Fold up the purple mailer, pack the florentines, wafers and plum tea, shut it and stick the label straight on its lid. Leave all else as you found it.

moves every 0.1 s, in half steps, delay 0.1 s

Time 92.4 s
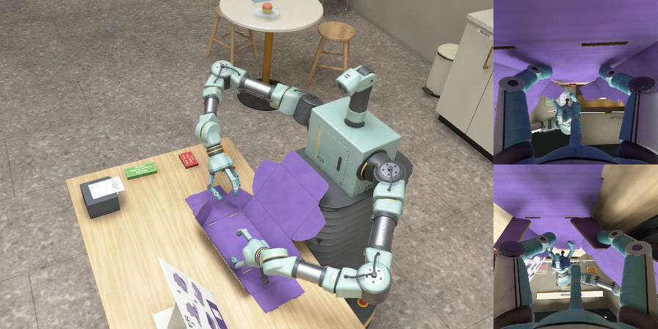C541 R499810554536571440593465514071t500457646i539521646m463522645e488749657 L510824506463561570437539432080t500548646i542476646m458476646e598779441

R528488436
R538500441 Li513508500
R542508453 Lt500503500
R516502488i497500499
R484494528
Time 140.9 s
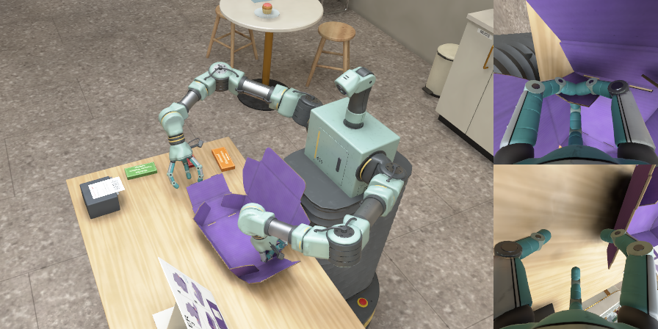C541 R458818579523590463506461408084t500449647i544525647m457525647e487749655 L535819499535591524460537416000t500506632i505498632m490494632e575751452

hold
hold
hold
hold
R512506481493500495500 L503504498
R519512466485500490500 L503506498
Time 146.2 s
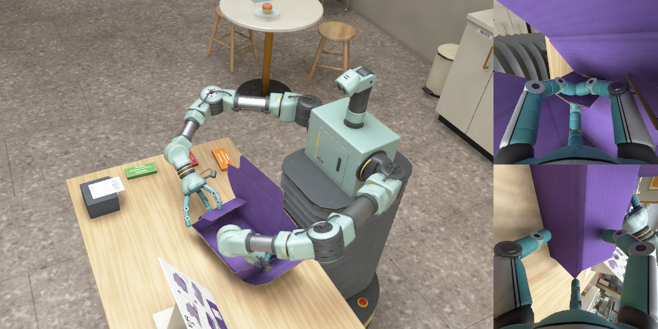C541 R480814536551556435489429430109t500450647i544527646m426543645e480764636 L533822498557573537473560424000t500506632i505497632m490493632e564756459

Rm503499502
R503502494m504499503
R505504488501496502500m505498503
R505504481501490502500m506497503
R505504476501486502500
R502504476501486502500 L502510496
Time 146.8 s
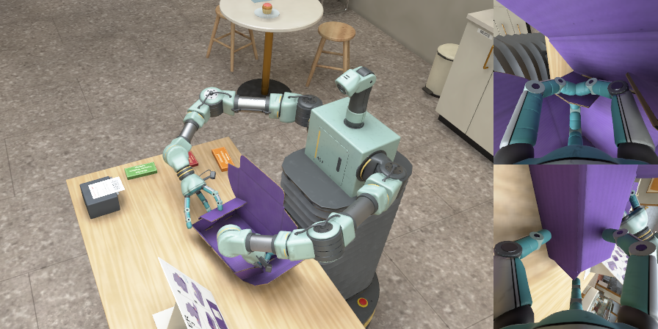C541 R480815534554556437493429430108t500450647i546527646m429542647e480765632 L533822498557573537473559424000t500506632i505497632m490493632e564756459

R503504482
R503504489m496501497
hold
Rm496502498
hold
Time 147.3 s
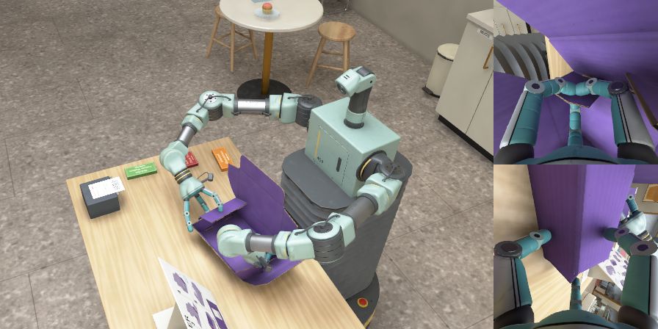C541 R480815532556556439495429430111t500450647i548527646m427542645e479765628 L533822498557573537473559424000t500506632i505497632m490493632e564756459

Rm505497501
Rm510494503
Rm511494503
Rm513493503
Rm516490503
Rm518489503
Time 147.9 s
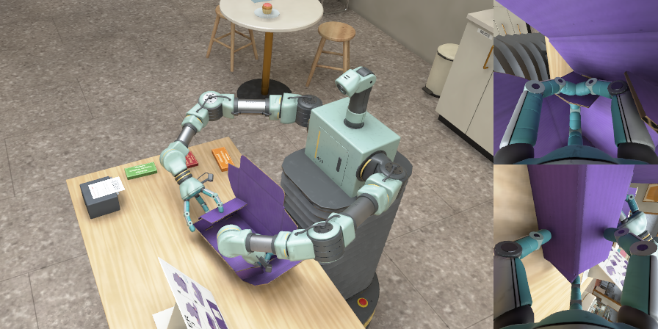C541 R480815532556556439495429430101t500450647i548527646m439536649e479765628 L533822498557573538473560424000t500506631i505497632m490493632e564756459

Rm517489502
Rm514491500
Rm509494499
Ri496497500m505497499
R500500500503500501500
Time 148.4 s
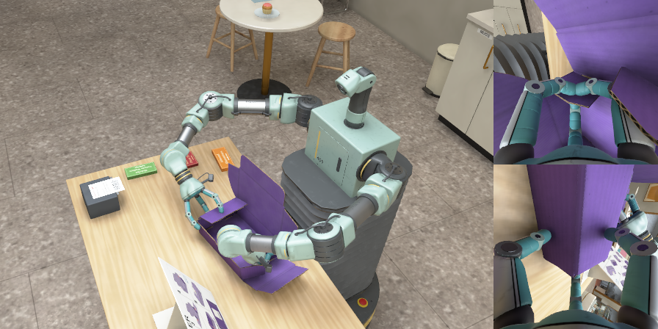C541 R480815532556556439496429430091t500449647i548528646m454527650e479765628 L533822498557573538473560424000t500506631i505497632m490493632e564756459

hold
hold
hold
Rm505497498
hold
R501500502
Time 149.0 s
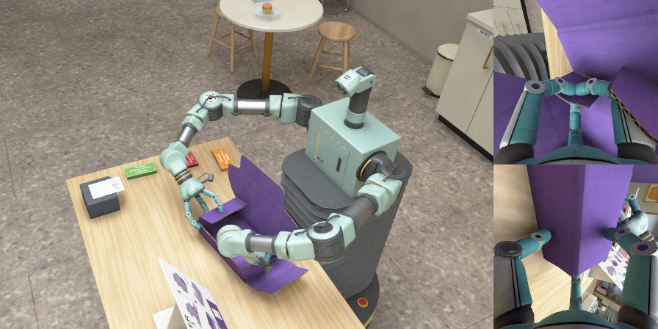C541 R480815532556557440496429429090t500449647i549528646m454527648e479765628 L533822498557573538473560424000t500506631i505497632m490493632e564756459

hold
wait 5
R505500497510500510500
R510502494523500519500
R514502492533498525500
R516502491534498527500
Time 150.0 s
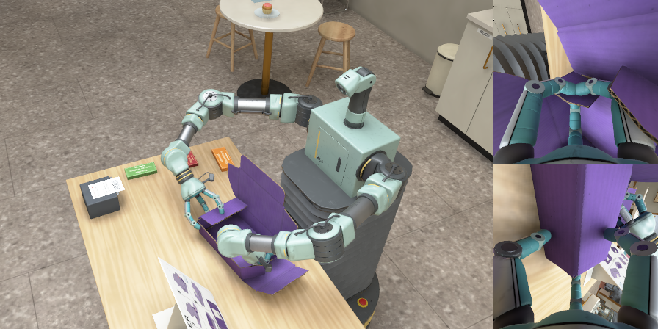C541 R481816531550569448502439421089t500449647i546527646m454527648e479759626 L533822498557573537473559424000t500506631i505497632m490493632e564756459

R512502493524498518500
R511502496513500511500
hold
hold
hold
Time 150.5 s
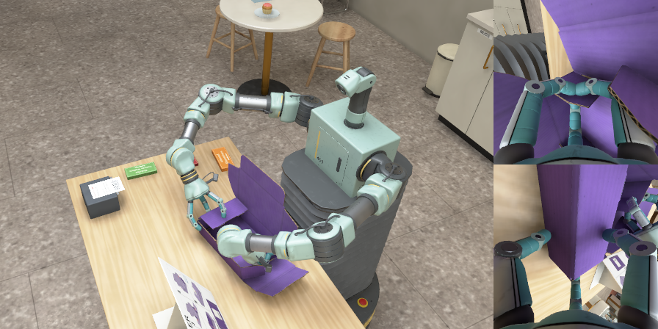C541 R482816531545576453506445417089t500449647i546527646m454527648e479754622 L533822498557573537473560424000t500506631i505497632m490493632e564756459

Ri492495501m509495499
Ri485491500m519489498 Lm524515476
Ri486491500
Ri489493500
R504500500i496495500m511495499
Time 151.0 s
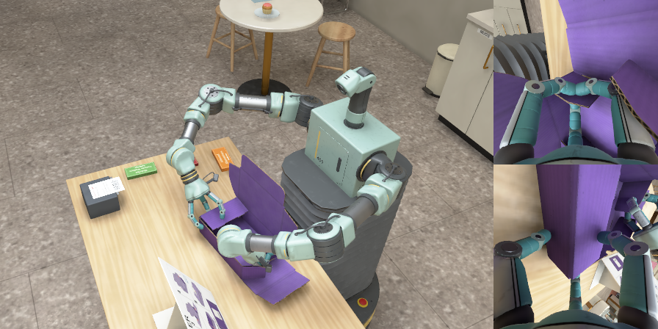C541 R482816531545576453506445417075t500449647i538522647m463520647e479753622 L533822498557573537473560424000t500506631i505497632m490493632e564756459

Ri498496500
Ri500496500m508497499
hold
hold
Ri499500500m494503500 Lm523516476
Rm491505500
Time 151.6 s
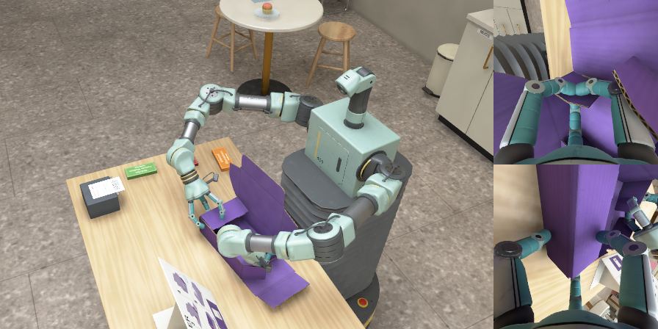C541 R482816531545576453506445416073t500449647i539521647m465519647e479753622 L533822498557573537473560424000t500506631i505497632m490493632e564756459

Rm488507499
Rm491506499
Ri500499500m498502500
Rm505498500
Rm507496501
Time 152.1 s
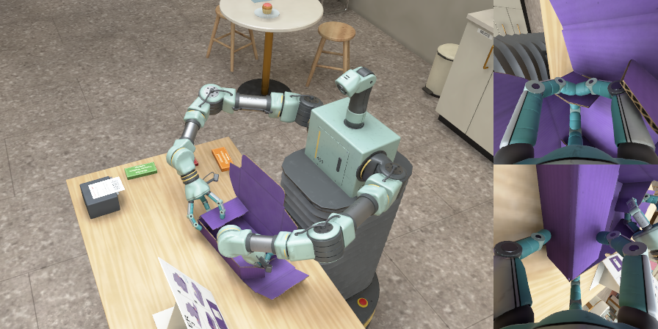C541 R482816531545576454506445416082t500449647i538522647m454526647e479753622 L533822498557573537473560424000t500506631i505497632m490493632e564756459

Rm508495500
Rm513492500
Rm516490499
Rm516489498
Rm515490497
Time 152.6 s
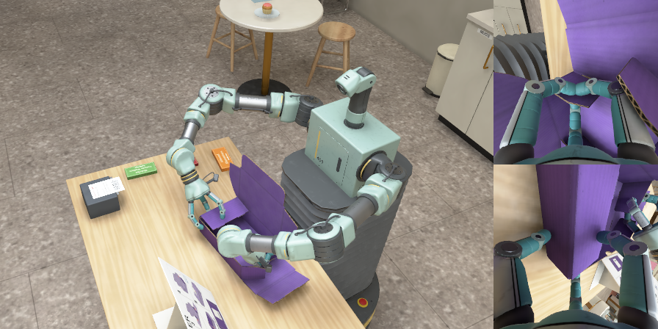C541 R482816531545576454506445417075t500449647i539522647m464520647e479753622 L533822498557573538473560424000t500506631i505497632m490493632e564756459

Rm510493498
Rm502499499
R503500501503500501500
R503502498507500505500
R502504496513502511500m491507501
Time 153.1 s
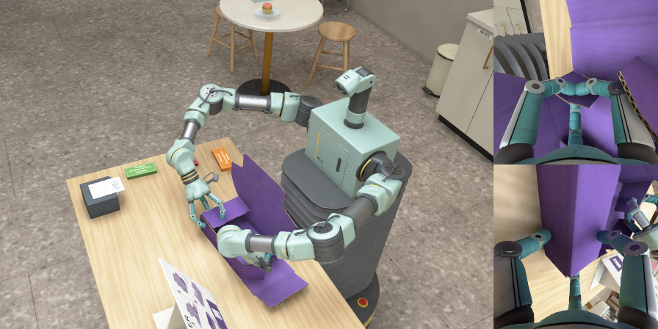C541 R482816531545576454506446416072t500449647i539522647m468516646e480753622 L532822498557573537473559424000t500506631i505498632m490493632e564756459

R502504496517502513500m485511501
R502506496521502516500m482513500
R501506495521502516500m492506500
R501506495521502516500m503498500
R500506496521504516500m508494500
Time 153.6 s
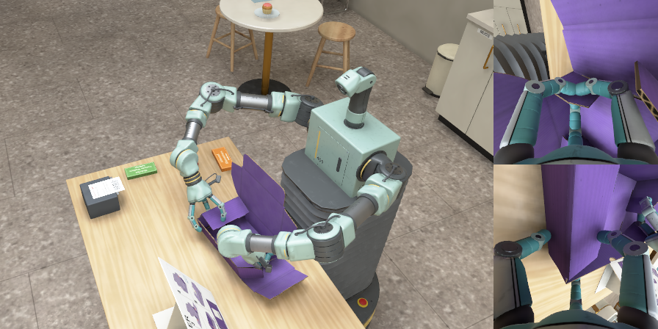C541 R482818530536587465510459409085t500449647i541523647m453528647e481746615 L533822498557573537473559424000t500506631i505498632m490493632e564756459

R501506497520504514500m508494500
R501508497515502510500
R502508499508500507500
Rm503498500
Rm504497500
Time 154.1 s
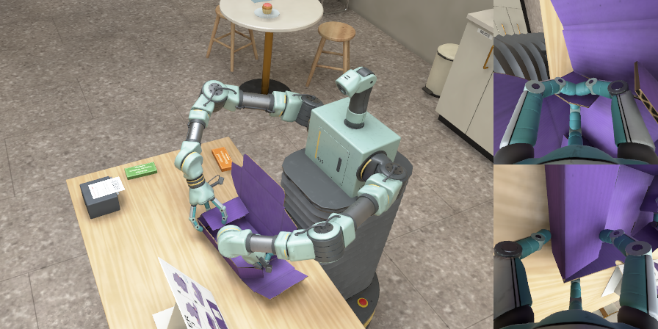C541 R482818530531591472511468406081t500449647i543524647m460522647e482742611 L533822498556573538473559424000t500506631i505498632m490493632e564756459

Rm505496499 L502510499499500498500
Rm505496499
Rm506496499
Ri491495499
Ri485492500
hold
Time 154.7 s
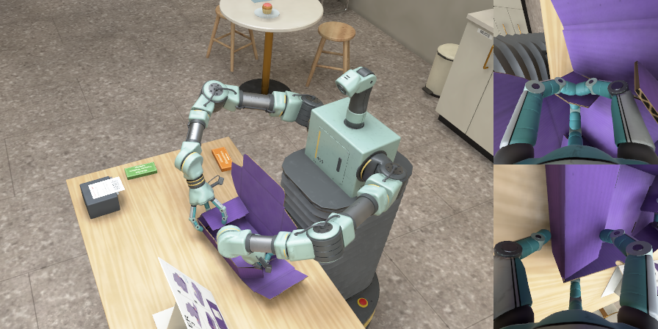C541 R482818530530591472511468406079t500449647i543524647m461521647e482742611 L533822498557573538473560424000t500506631i505498632m490493632e564756459

R501506502m506497499
Rm507498499
Rm508498499
Rm509499499
hold
hold
hold
Rm514493499
Rm515493499
hold
Ri485493499
hold
Rm513495498
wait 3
Rm516492499
Rm516492498
hold
hold
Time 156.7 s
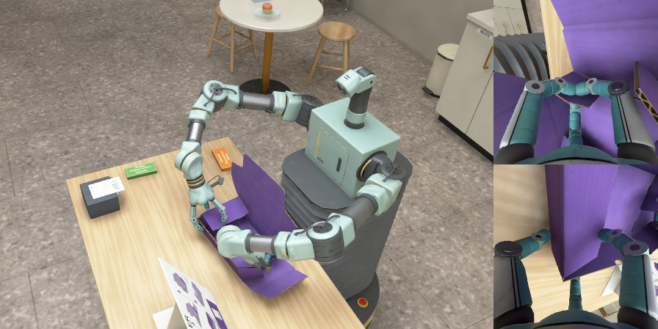C541 R481818529530591472511468406077t500449647i542523649m464519649e482742611 L533822498557573538473560424000t500506631i505498632m490493632e564756459

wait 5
Ri500504497m509497497
Ri503507496
Ri505509495
Ri502504496m508497498
Ri499499499m506498498
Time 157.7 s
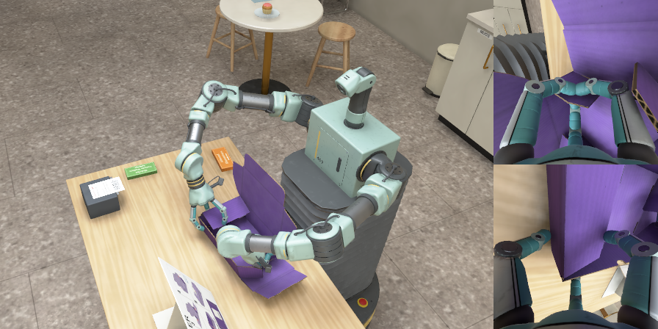C541 R481819530529592473512468406079t500449647i546531643m469518647e482742611 L532822498557573538473560424000t500506631i505498632m490493632e564756459

Ri495492502m506498498
Ri496488504m507498497
Ri497487504
Ri497487504m507498497
Ri493490503
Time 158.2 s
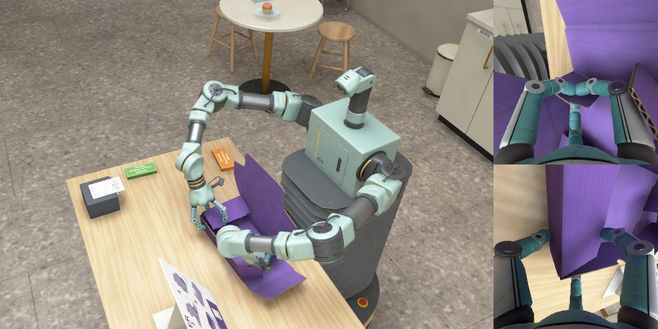C541 R482819530529592473511469406072t500449647i545521648m473517644e482742610 L532822498557573538473560424000t500506631i505498632m490493632e564756459

Ri491495501
hold
hold
Ri501507497
Ri504512496
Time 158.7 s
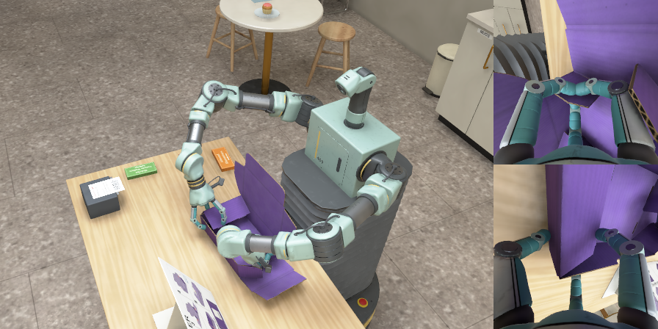C541 R482819530529592473512469406068t500449647i540520649m473516644e482742610 L532822498557573538473560424000t500506631i505498632m490493632e564756459

Ri502514495
R501496502494500497500i503511495
R502494503489502493500i503504496
R500492504485502490500i502496500
R500492504485502490500i499492503
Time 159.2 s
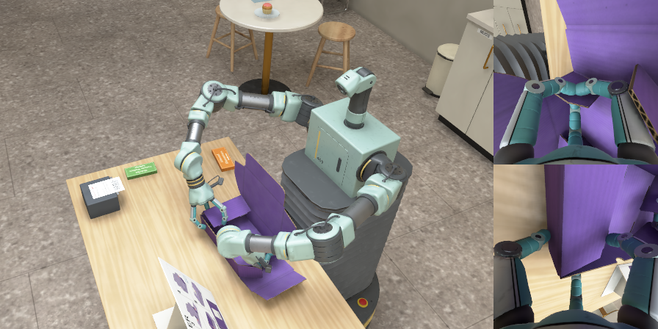C541 R482819530532589469510464407076t500449647i545533643m474517644e481744614 L532822498557573538473560424000t500506631i505498632m490493632e564756459

R500490504484500488500i498492504
R500492504485500490500i495489504
R500494504489500493500i495485503m502499499
Rt500503500i494480501
Ri491477498m501500500
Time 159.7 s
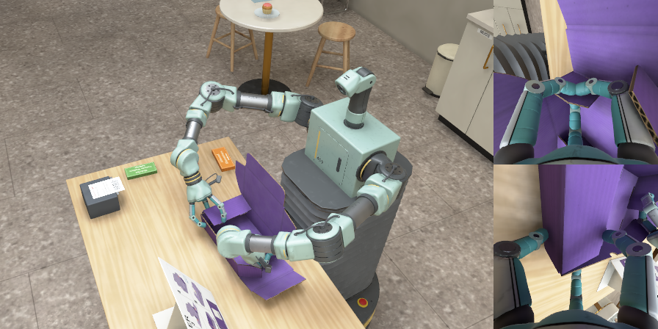C541 R481817531537584461507455411072t500445647i542521649m475516644e480748619 L532822498557573537473560424000t500506631i505498632m490493632e564756459

R503498501
Ri501511496
Ri500518496
Ri500518496
Ri503508499m502499499
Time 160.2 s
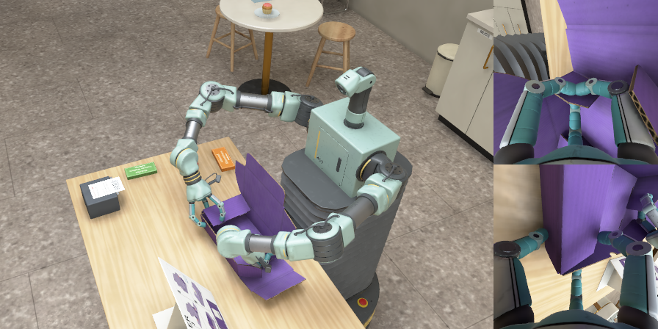C541 R481817531538584461507455411073t500446647i539529644m474517644e480748619 L532822498557573537473560424000t500506631i505498632m490493632e564756459

Ri503499502
Rt500507500i493490503m505494503
Rt500511499i491489502m506491502
Rt500516499i489490501m506490502
Rt500519498m506491501
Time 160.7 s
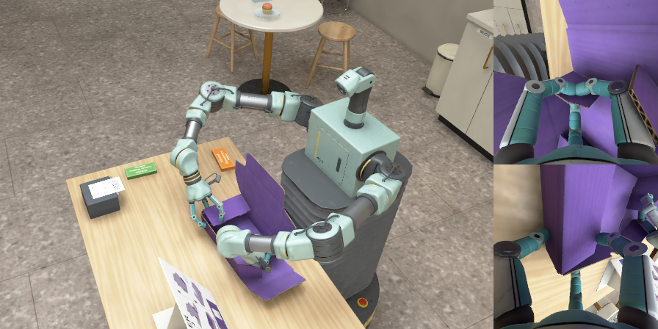C541 R481817531538584461507455411062t500449647i534521647m476512648e480748619 L532822498557573537473560424000t500506631i505498632m490493632e564756459

Rt500521498i491493500m508493500
Rt500520497i491492499m509495498
Rm510498496
hold
hold
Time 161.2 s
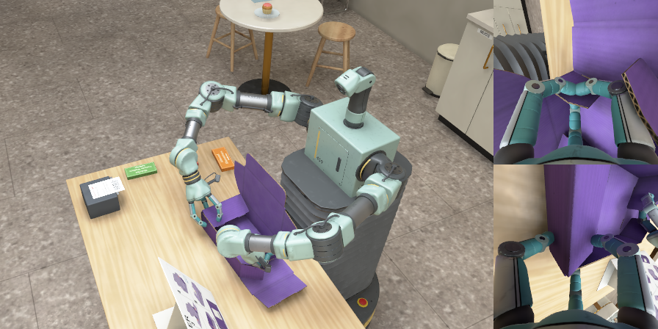C541 R481817531538584461507455411052t500456646i529518648m479513648e480748619 L532822498557573537473560424000t500506631i505498632m490493632e564756459

hold
hold
R510498494502500503500
R510500494506498506500
R512500493508496509500
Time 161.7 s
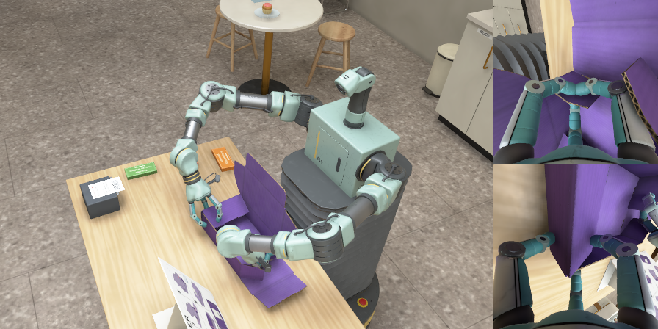C541 R481818531536585462508457410051t500457646i528517647m479513648e480747618 L532822498557573537473560424000t500506631i505498632m490493632e564756459

R512502493508496509500
R513502495509496511500
R513504495510496510500t500489500m497500497
R513502495510496510500t500483500m495501497
R513502495510496510500t500478499m494502497
